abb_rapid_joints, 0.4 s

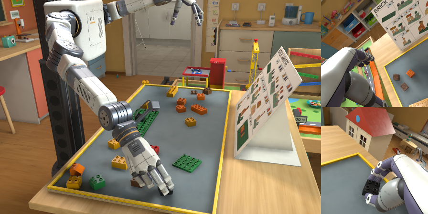R joints 76 58 -107 28 -73 17 -144, 657 -752 33, 44 5 -90, 51 -83 21, 25, tips 15 26 124, 24 66 125, 7 67 125, -9 40 59, -21 39 54. L joints 107 9 -77 82 69 -96 70, 581 -53 336, 0 0 -100, -100 0 0, 96, tips 15 12 123, 21 -106 124, 4 -106 125, -13 -107 122, -28 -104 102. Torso joints 612. Camera 807 -1339 517, -24 88 -40, 97 25 -1
T_ROB_R: MoveAbsJ [76.2,57.7,-107.0,27.6,-72.8,16.8,-144.2], vmax, fine, tool0;
T_ROB_R: g_MoveTo 25.0;
T_ROB_R: Set_thumb [15.3,26.3,124.1];
T_ROB_R: Set_index [24.0,65.8,125.0];
T_ROB_R: Set_middle [6.5,66.8,125.2];
T_ROB_R: Set_ring [-9.5,40.2,59.4];
T_ROB_R: Set_little [-21.1,39.3,53.5];
T_ROB_L: MoveAbsJ [106.7,8.5,-77.3,82.3,68.7,-96.2,70.4], vmax, fine, tool0;
T_ROB_L: g_MoveTo 96.0;
T_ROB_L: Set_thumb [15.1,12.0,123.1];
T_ROB_L: Set_index [21.1,-105.7,124.2];
T_ROB_L: Set_middle [4.0,-106.2,125.3];
T_ROB_L: Set_ring [-12.5,-106.9,121.6];
T_ROB_L: Set_little [-28.1,-104.4,102.2];
Set_torso [612.3];

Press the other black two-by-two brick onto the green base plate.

T_ROB_R: MoveAbsJ [91.0,65.5,-109.7,39.7,-81.7,24.9,-142.6], vmax, fine, tool0;
T_ROB_R: g_MoveTo 10.4;
T_ROB_R: Set_thumb [18.4,58.1,111.8];
T_ROB_R: Set_index [21.7,50.5,120.1];
T_ROB_R: Set_middle [5.8,50.3,118.8];
T_ROB_R: Set_ring [-10.0,40.7,56.8];
T_ROB_R: Set_little [-21.2,40.7,51.9];
